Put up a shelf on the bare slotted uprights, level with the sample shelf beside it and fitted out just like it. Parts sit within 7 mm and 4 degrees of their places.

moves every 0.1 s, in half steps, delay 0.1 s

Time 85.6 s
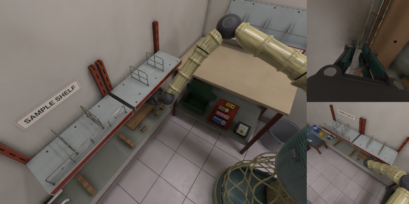C552 R470721429435559547548581465018e584602442

R485512509
hold
hold
R500498500500500502482
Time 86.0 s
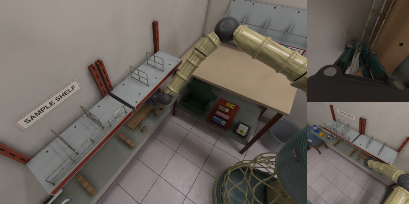C552 R467724431435559547548581466018e582605441

hold
hold
hold
hold
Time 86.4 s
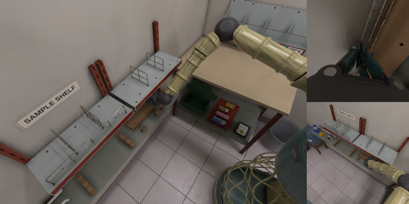C552 R467724431434559547547581466003e582605441

hold
R502488498502500502500
R505474495505500505500
R514458489505500507500
R527448480505500507500
R544438467503502506500
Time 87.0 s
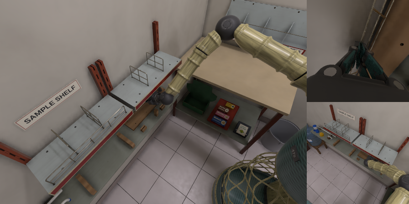C552 R468719430432555549545583468003e584602442

R560434453503502504500
R571434447
R573438445
R575444445e535460511
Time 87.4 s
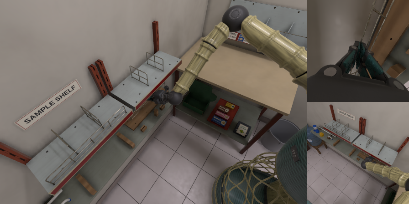C552 R480706422431552550542585469003e591592445

R578450442500502498500
R578454442497502496500
R574452443
R564444451498500498500
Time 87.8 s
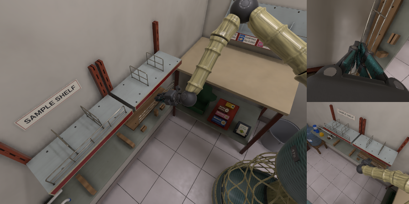C552 R499693408432554550543584468003e599581447

R550434464499500496500
R532418477499500496500
R519404484
R509396492498500498500e555444501
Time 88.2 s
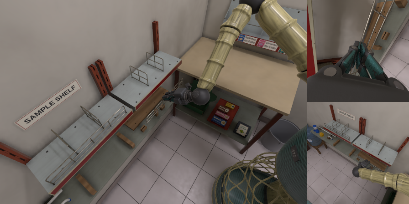C552 R508678401433555549545583468003e608570447

R504390497497500496500e562446502
R500388500
R500388498
R500386498500502498500
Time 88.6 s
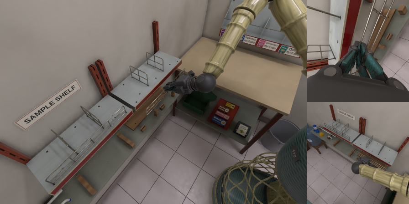C552 R509658401434557548546582466003e618561447

R500390498
R496404501498500498500e544468495
R489420504e534480497
R480452512
